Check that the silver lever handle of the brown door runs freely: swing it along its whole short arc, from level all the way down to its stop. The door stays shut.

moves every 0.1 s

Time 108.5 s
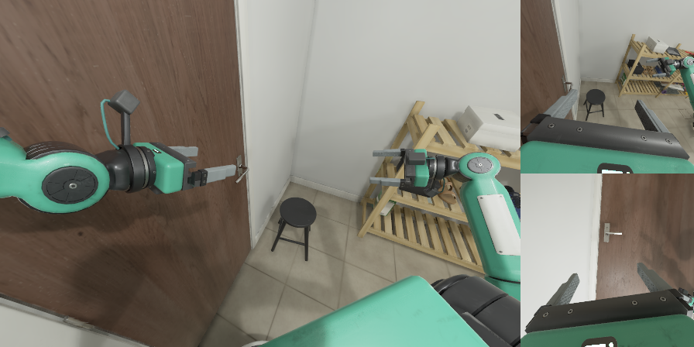C540 R592588364419533548457523413110e636622260 L475555327557540572579497439110e398472234

R499499498500500500488 L499499498
R493501501502499499500
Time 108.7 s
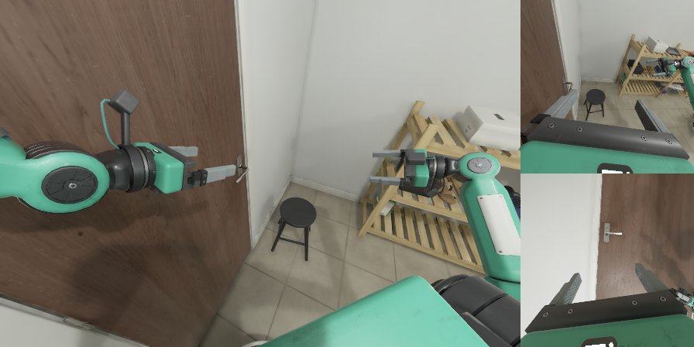C540 R592589364419533548457523412098e636622260 L475555327557540572579497439110e398472234

R483505505505497497484
R472510509508496495500
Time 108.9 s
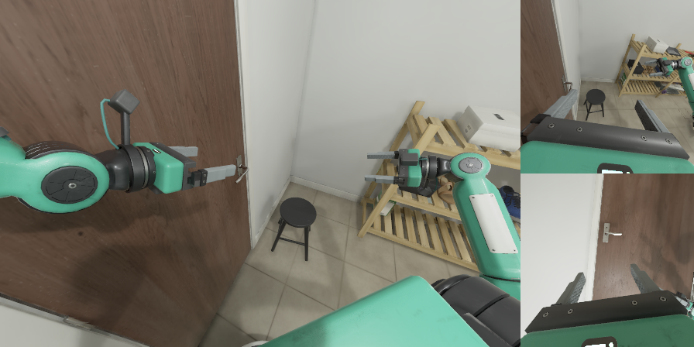C540 R587590366418533547461528413086e636622261 L475555327557540572579497439110e398472234

R464515512510495494488
R459517513511495493500
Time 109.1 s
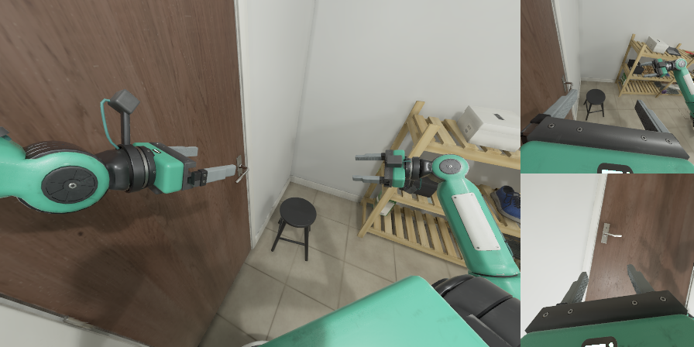C540 R579594369418534547466537414074e634623263 L475555327557541572579497439110e398472234

R456517514512495493488
R455518515512494493500
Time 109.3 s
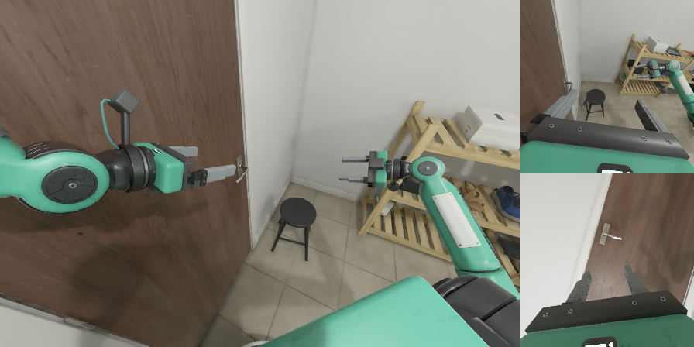C540 R569598372418534547471546416062e633624266 L475555327557541572579497439110e398472234

R454518515511494493500
R454518516511495493500
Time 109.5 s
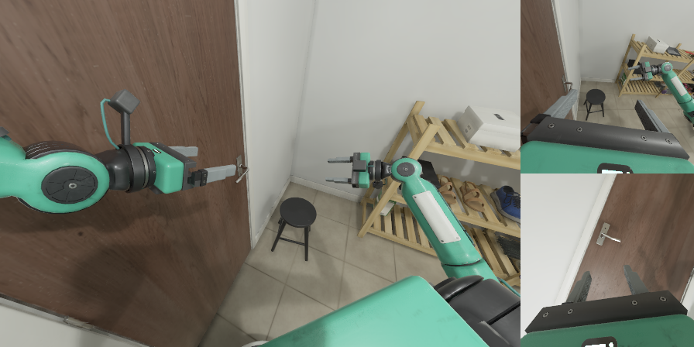C540 R560603376418535546478554419062e631625271 L475555327557541572579497439110e399472234

R454518516511495493500
R455519515511495494500
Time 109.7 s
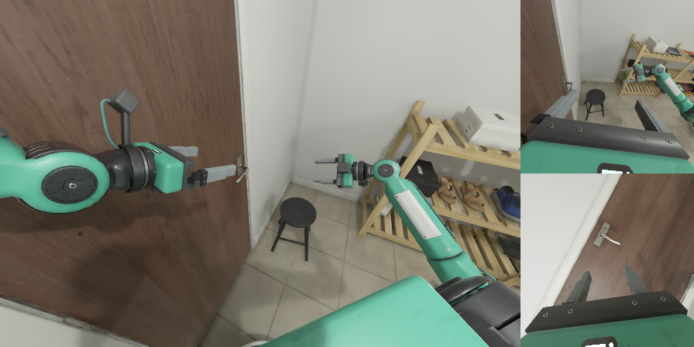C540 R550607380418535545484561423062e629626276 L475555327557541572579497439110e399472234

R455518515512494494500
R455518516512494493500
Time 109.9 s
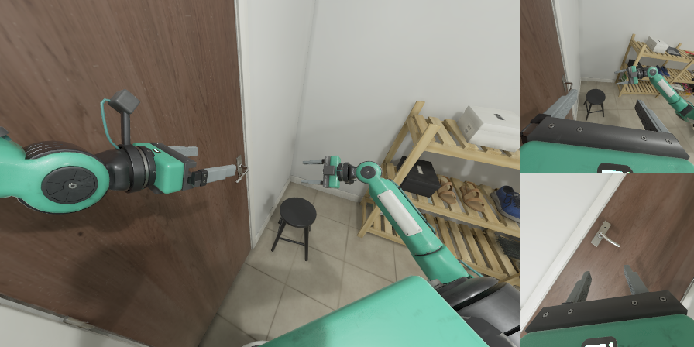C540 R540611384418535544490569428062e625628281 L475555327557541572579497439110e399472233

R454518516511495493500
R454519516511495493500
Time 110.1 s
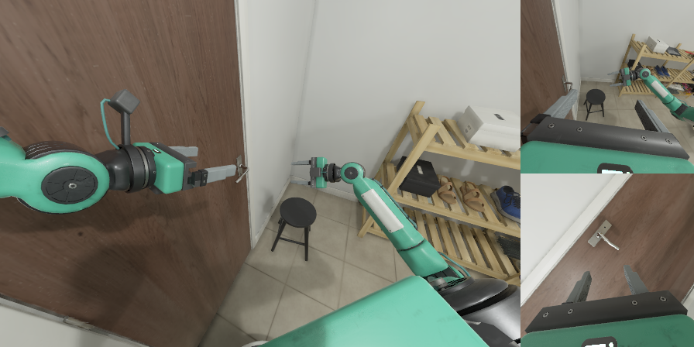C540 R530616387418536544497575433062e620630287 L475555327557541572579497439110e399471233

R454519516511495493500
R455519516511495493500
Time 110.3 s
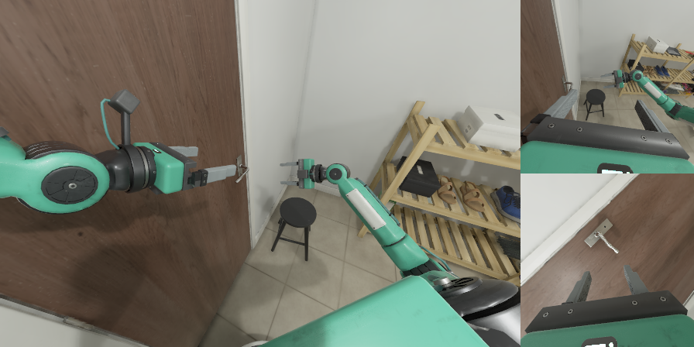C540 R521620391418537544503580440062e614633292 L475555327557541572579497439110e399471233

R455518516511495493500
R455518517511494493500
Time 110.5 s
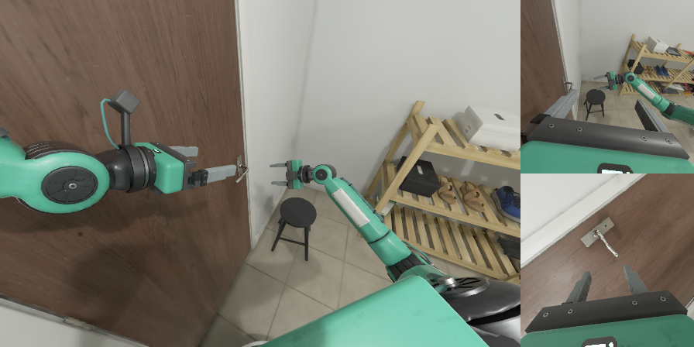C540 R511624395418537543510584447062e607635297 L475555327557541572579497439110e399471233

R455519517511494493500
R454519517511495493500
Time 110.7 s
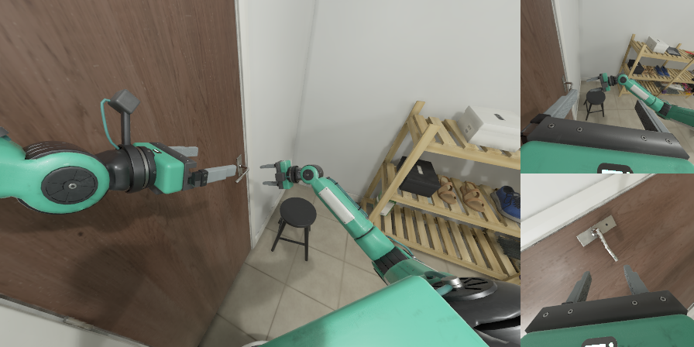C540 R501629399418538543517587454062e599636302 L475555327557540572579497439110e399471233

R455519516511495493500
R456518516512495493500
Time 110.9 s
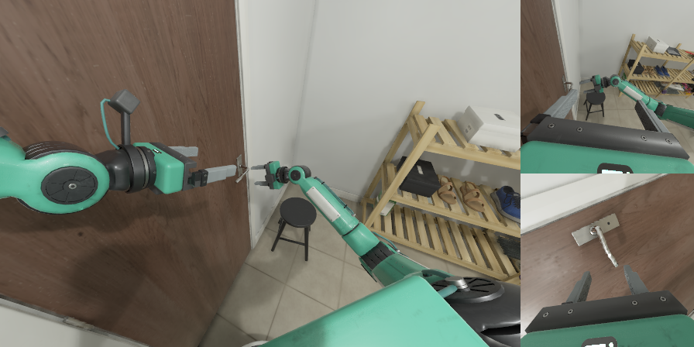C540 R492633403418539542523590463062e592637306 L475555327557540572579497439110e399471233

R459517516512495493500
R464515515511495494500
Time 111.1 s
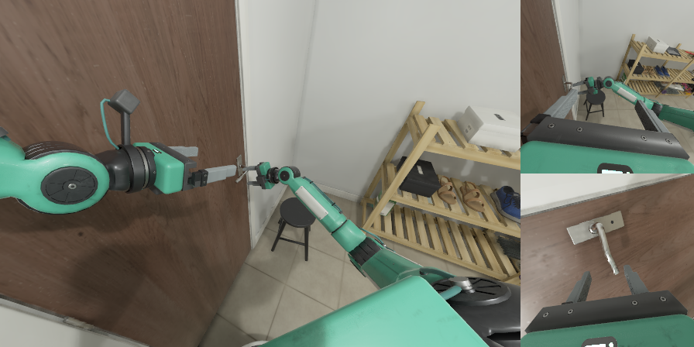C540 R483637406418539543529591472062e585637310 L475555327557540572579497439110e399471233

R469514514511495493500
R475512512510495494500
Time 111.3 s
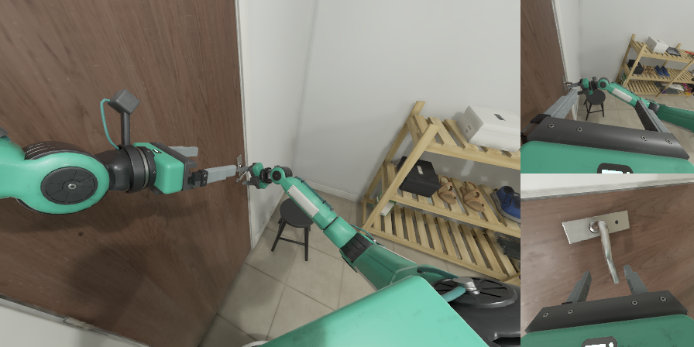C540 R477640409419540542535592480062e579636313 L475555327557540572579497439110e399471233

R480510510509496495484
R486507507506497496500
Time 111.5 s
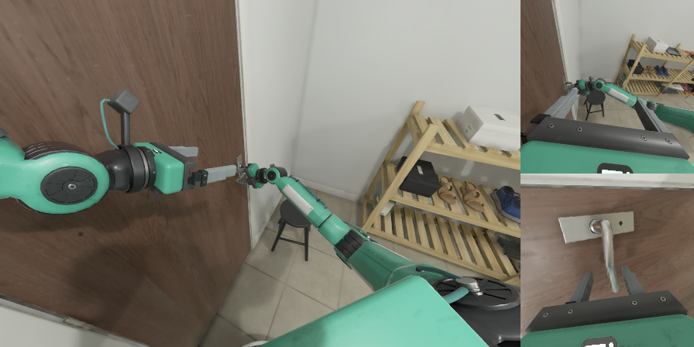C540 R473642412419540542538591487046e575635315 L475555327557540572579497439110e399471233

R490504504
R495501502
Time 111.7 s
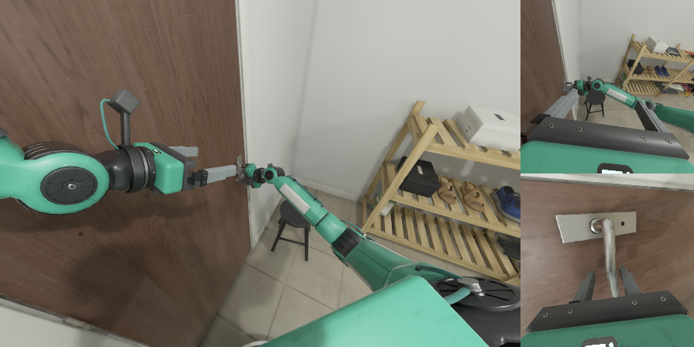C540 R471643413419541542539591488046e573635317 L475555326557540572579497439110e399471233

hold
R500499499
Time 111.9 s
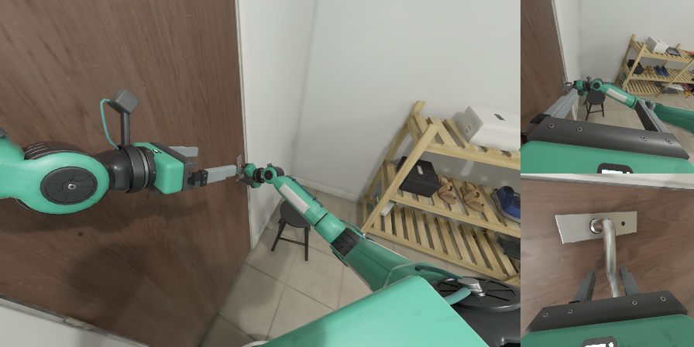C540 R471643413419541542539591488046e572634317 L475555326557540572579497439110e399471233

R500499499500500500460
R500499499500500500460
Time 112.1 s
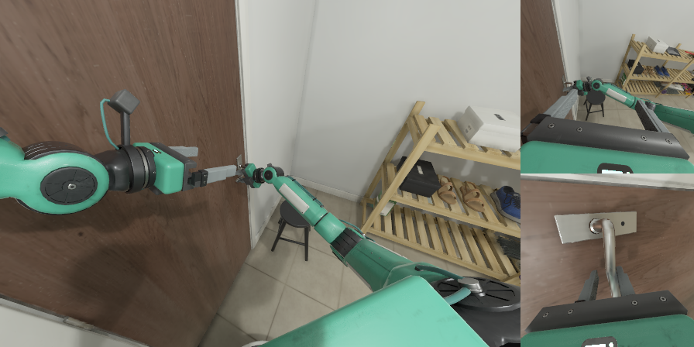C540 R471644413419541542540591488025e572634317 L475555326557540572579497439110e399471233

R500498499500500500466
hold
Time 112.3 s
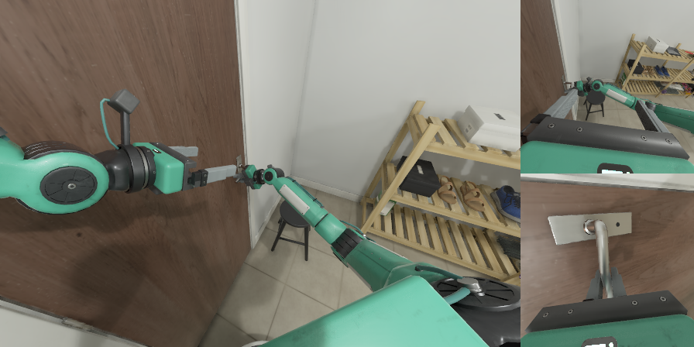C540 R471645412419542542540591488016e572635316 L475555326557541571579497439110e399471232

L499499497
R497490500
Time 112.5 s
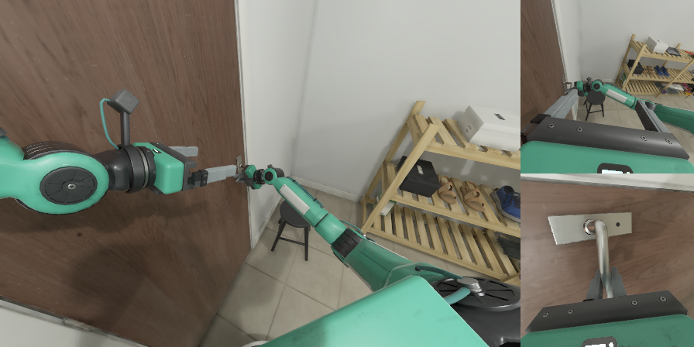C540 R471645412419542542541591488016e572635316 L476555326557540572579497439110e399471232

hold
hold
R498500500505501500500
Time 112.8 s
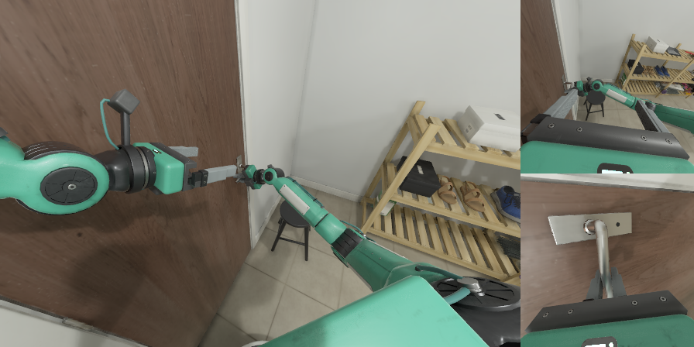C540 R471645412419542542541591488016e572635316 L476555326557541572579497439110e399471232

R498509502509501497500
R499518504514500494500
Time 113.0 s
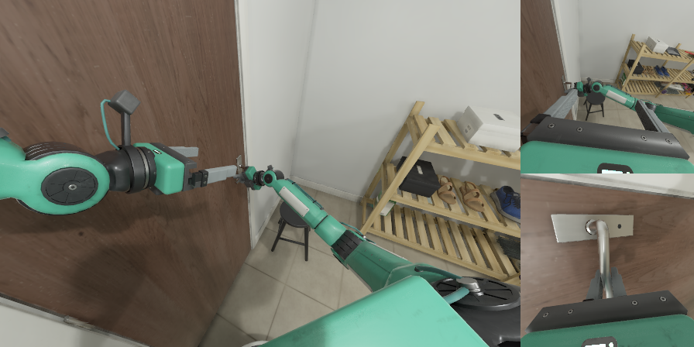C540 R471647414420540546542591495016e572636316 L476555327557540572579497439110e399471234

R499524506517500491500
R500526508517500491500
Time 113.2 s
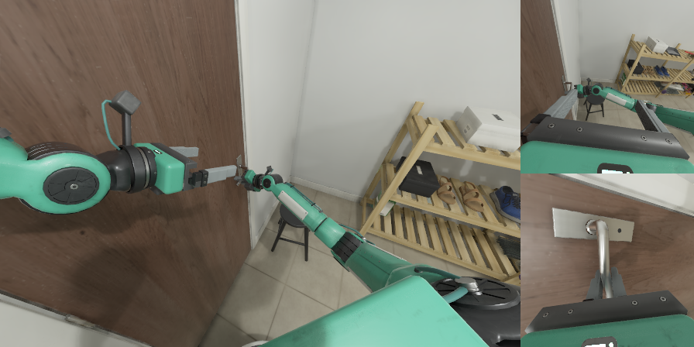C540 R471650415423537551548587508016e572637316 L475555327557540572579497439110e399472235

R501526510516500491500
R502526513515501491500
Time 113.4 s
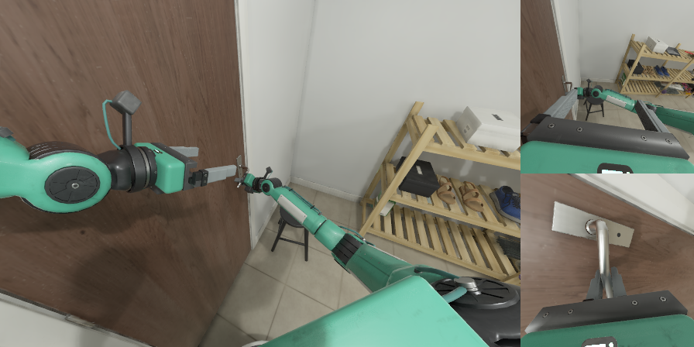C540 R472653417425535556553582521016e572637316 L475555328557540572579497439110e399472236

R503526515514501491500
R504525517513501492500
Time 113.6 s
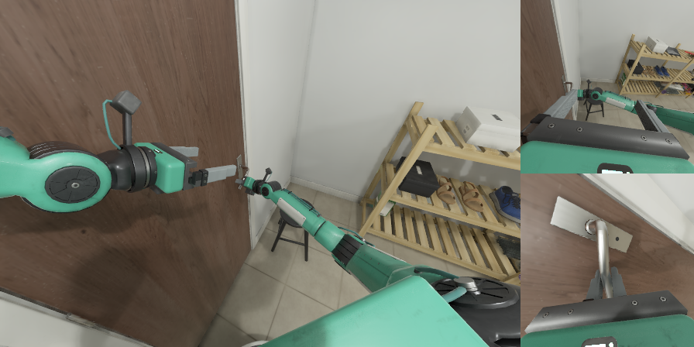C540 R473656419427532560559575531016e572638316 L475555328557540572579497439110e399472237

R505524518511501493500
R504523518508501495500
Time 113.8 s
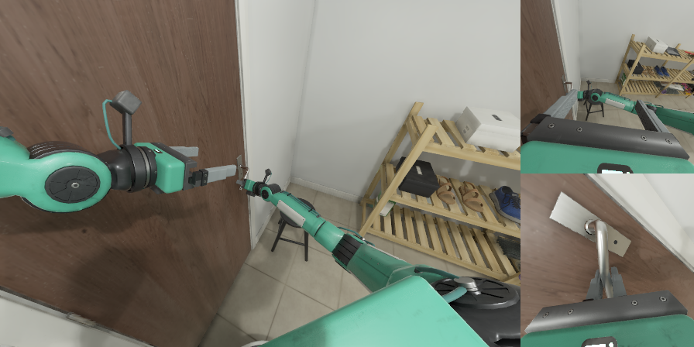C540 R474658421428529564562568539016e572638316 L475555328557540572579497439110e399472237

R504521517504502496500
R503518515500502498500
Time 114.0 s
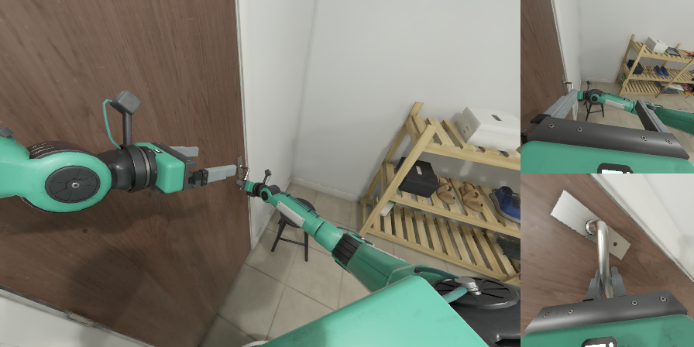C540 R474658422430528565564565541016e572637317 L475555328557540572579497439110e399472237

hold
L500502507
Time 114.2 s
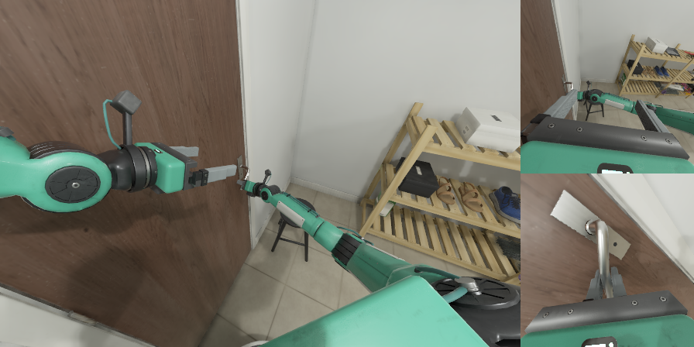C540 R474658422429527565564565541016e572637317 L475555328557540572579497439110e399472238

hold
R503517512496501500500
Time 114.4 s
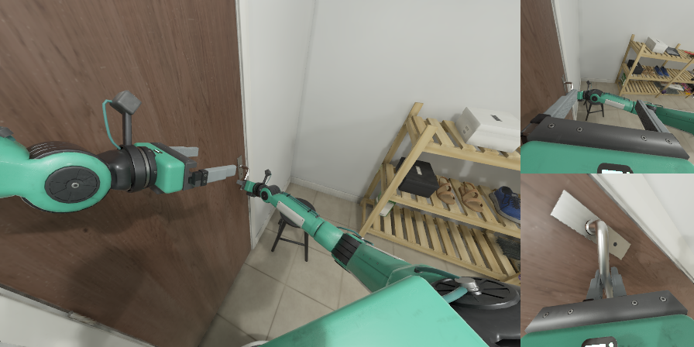C540 R474658422429527565563565541016e572637317 L475555328557540572579497439110e399472238

R501512507491501503500
R498505501484501506500 L501501507
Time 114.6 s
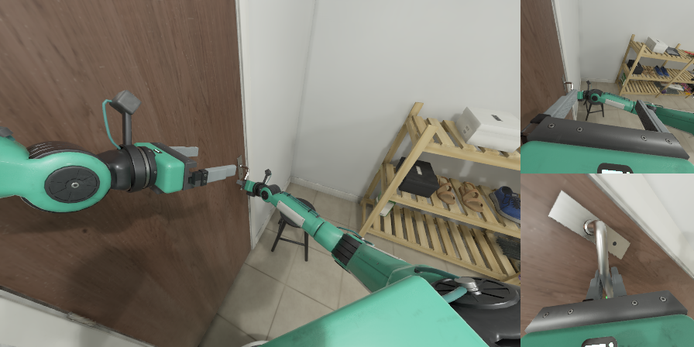C540 R474658421429529564562569538016e572637316 L475555328557540572579497439110e399472236

R496499496480501508500
R496496495479501509500
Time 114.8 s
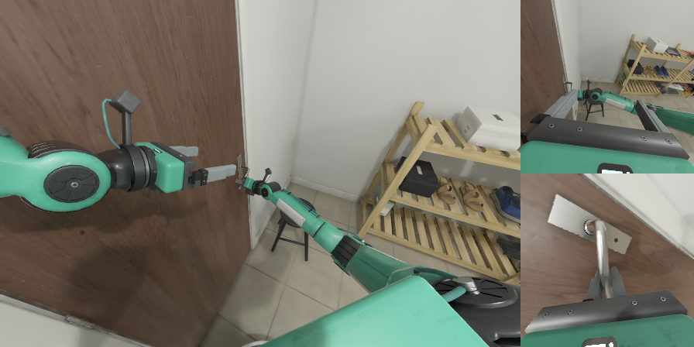C540 R473655418427533560558577528016e572638314 L475555328557540572579497439110e399472235

R496495495479501509500
R496494496480500509500
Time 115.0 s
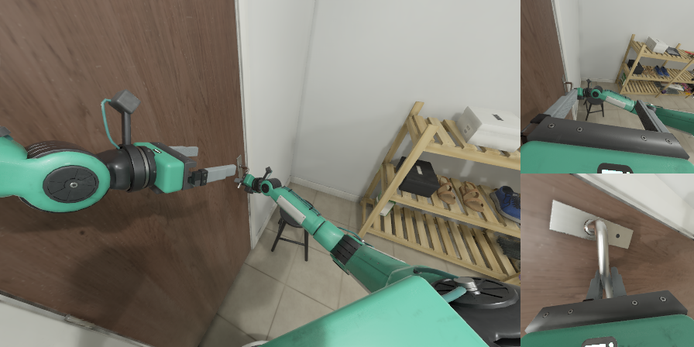C540 R472653416425537555553584516016e571638314 L475555327557540572579497439110e399472235

R497492496480500509500 L501500501
R498490496481500508510
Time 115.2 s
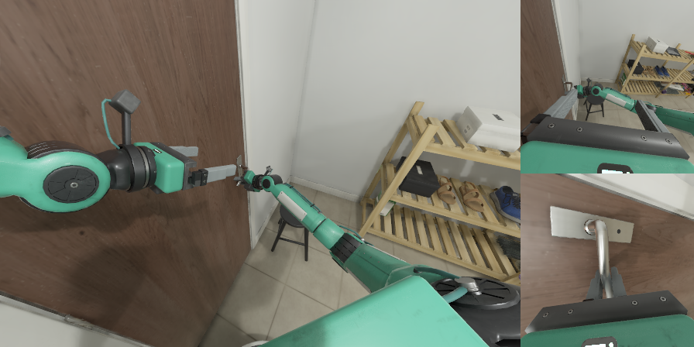C540 R471649415422539549547588504016e571637315 L475555327557540572579497439110e399472235

R499488496482500508506
R500486496485500507540
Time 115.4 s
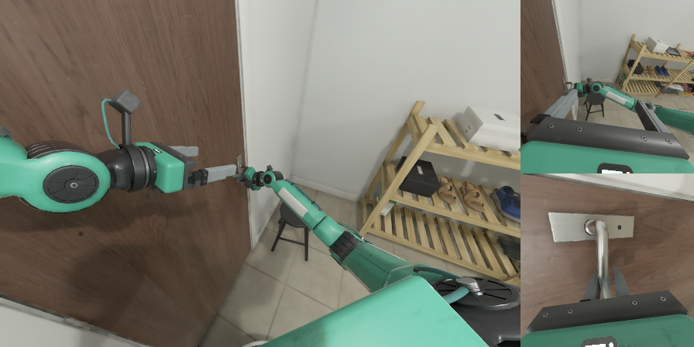C540 R471646413420540544541591493023e571636315 L475555327557540572579496439110e399472234

R503490495491500504500
R507493494497500501538
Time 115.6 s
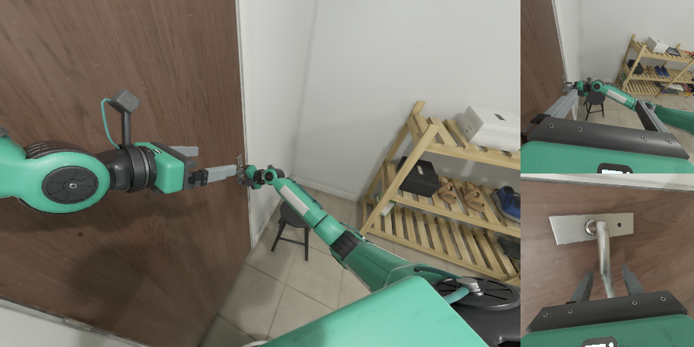C540 R472645412419540542539591488064e571636315 L476555327557540572579497439110e400471233

R514492491 L500499497
R522488487
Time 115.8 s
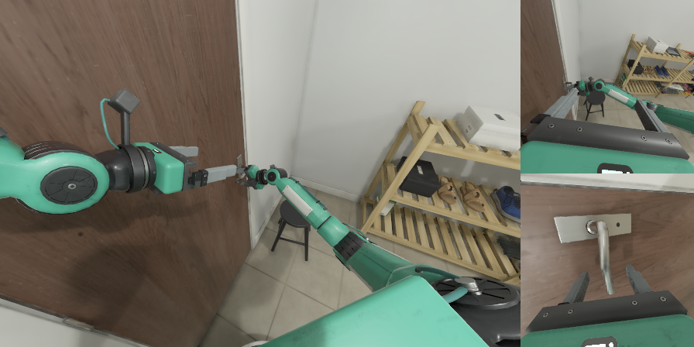C540 R475643411419541542540591488070e574636315 L475555327557540572579497439110e399471233

R530484483
R537482480
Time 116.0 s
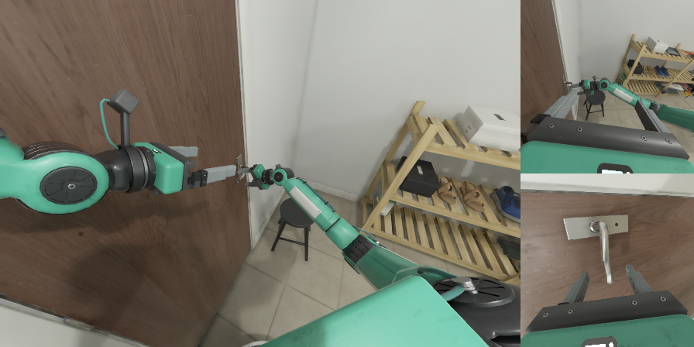C540 R482640407419541543540591488070e580637312 L475555327557540572579497439110e399471233

R539480479500500501500 L501499499
R536481480
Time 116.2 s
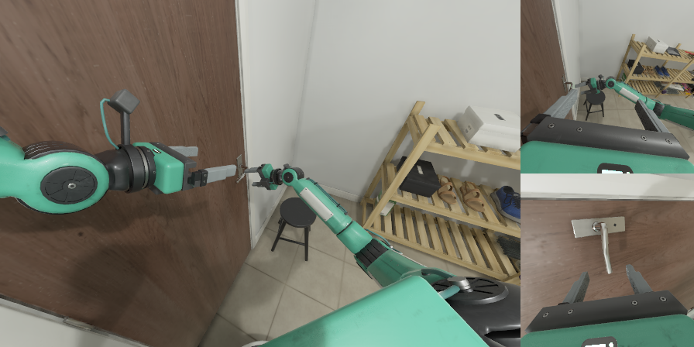C540 R491636403419540543539591488070e589636309 L475555327557540572579497439110e399471233

R528485484
R519490489
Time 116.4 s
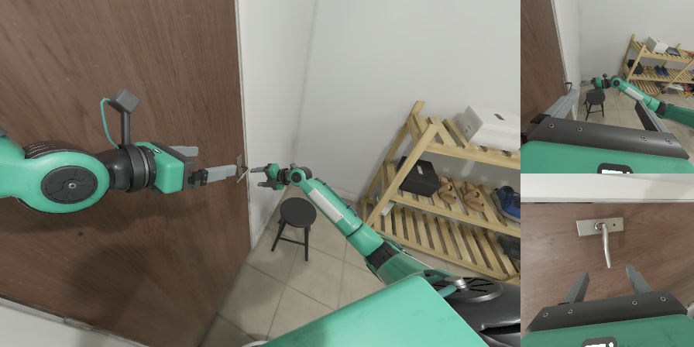C540 R496633400419540543539591488070e595636306 L475555327557540572579497439110e399472233

R509495494
hold
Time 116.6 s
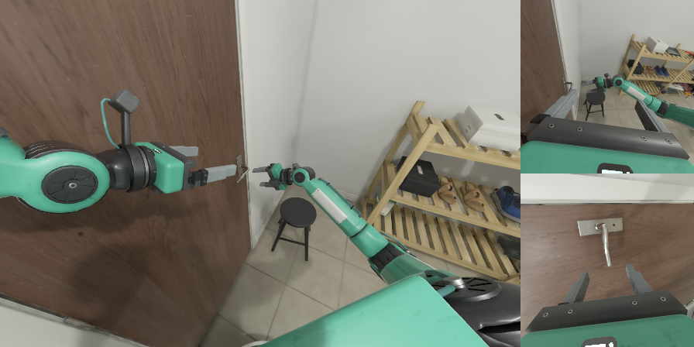C540 R498632399419540543539591488070e597635305 L475555327557540572579497439110e399472233

hold
hold
hold
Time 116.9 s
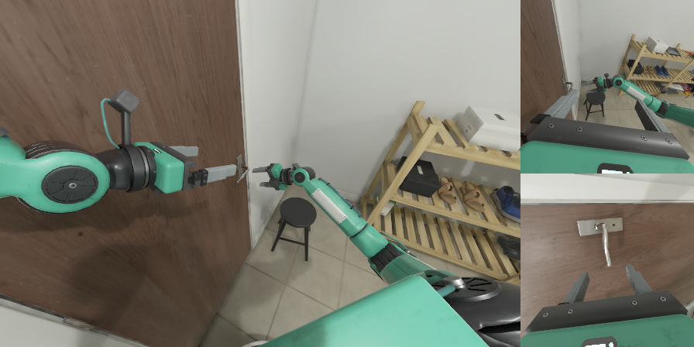C540 R498632399419540543539591488070e597635305 L475555327557540572579497439110e399471233

hold
R500498498
hold
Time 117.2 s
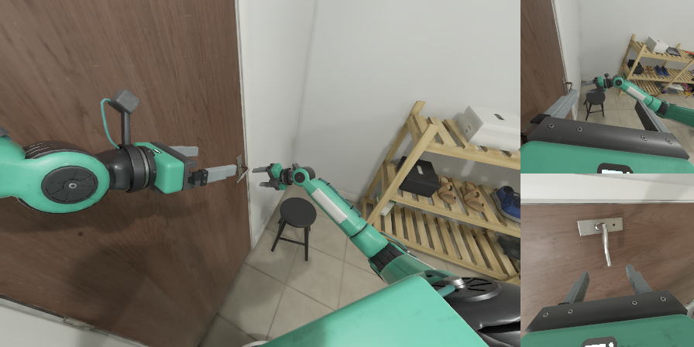C540 R498632399419540543539591488070e597635305 L475555327557540572579497439110e399471233

hold
R499499498
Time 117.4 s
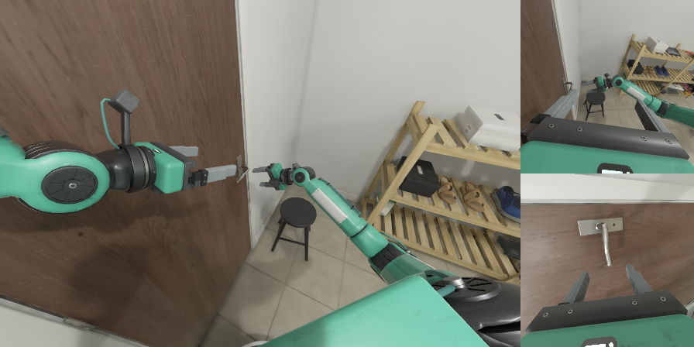C540 R498632399419540543539591488070e598635305 L475555327557540572579497439110e399471233

hold
hold
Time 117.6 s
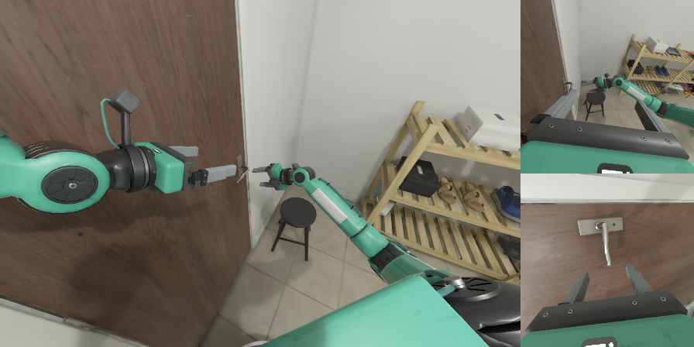C540 R498632399419540543539591488070e597635305 L475555327557540572579497439110e399471233

hold
hold
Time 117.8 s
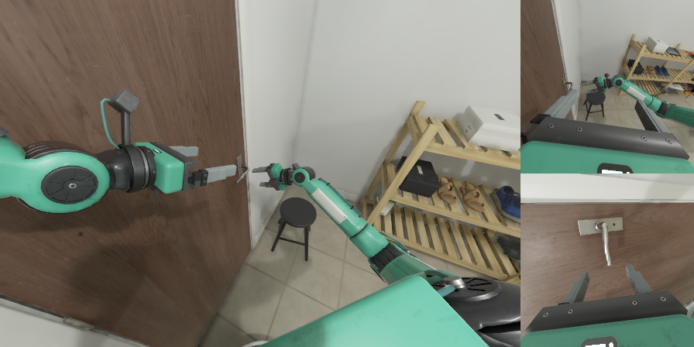C540 R498632399419540543539591488070e597635305 L475555327557540572579497439110e399471233

hold
hold
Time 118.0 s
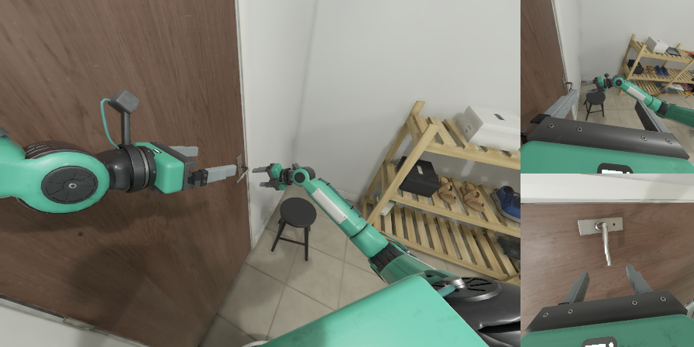C540 R497632399419540543539591488070e597635305 L475555327557540572579497439110e399471233

done
